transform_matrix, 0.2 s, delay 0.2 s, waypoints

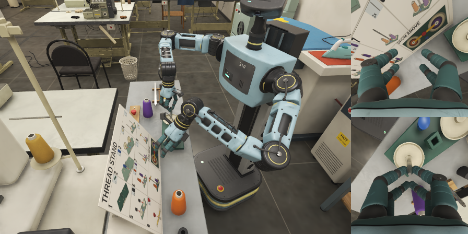R 404 -139 101, 2 1 -100, 89 46 2, 7, tips 18 -11 131, 19 12 131, -19 5 130, -19 -6 130. L 542 141 131, 47 -10 -88, -79 -49 -37, 46, tips 19 31 131, 19 -31 131, -19 -31 131, -19 31 131. Base. Camera 725 631 754, -32 -68 -66, -91 42 1
right matrix: -0.460 0.888 0.016 0.404 0.888 0.459 0.009 -0.139 0.001 0.018 -1.000 0.101; gripper: 0.007; thumb: 0.018 -0.011 0.131; index: 0.019 0.012 0.131; middle: -0.019 0.005 0.130; ring: -0.019 -0.006 0.130
left matrix: 0.398 -0.790 0.466 0.542 -0.865 -0.492 -0.095 0.141 0.305 -0.365 -0.880 0.131; gripper: 0.046; thumb: 0.019 0.031 0.131; index: 0.019 -0.031 0.131; middle: -0.019 -0.031 0.131; ring: -0.019 0.031 0.131
base: 0.000 0.000 0.000

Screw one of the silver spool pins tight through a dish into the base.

right matrix: 0.517 0.856 0.018 0.387 0.856 -0.517 -0.009 -0.138 0.002 0.020 -1.000 0.100; gripper: 0.000; thumb: 0.019 0.002 0.125; index: 0.019 -0.009 0.121; middle: -0.019 -0.011 0.121; ring: -0.019 0.011 0.121
left matrix: 0.388 -0.799 0.460 0.542 -0.871 -0.481 -0.101 0.142 0.302 -0.361 -0.882 0.131
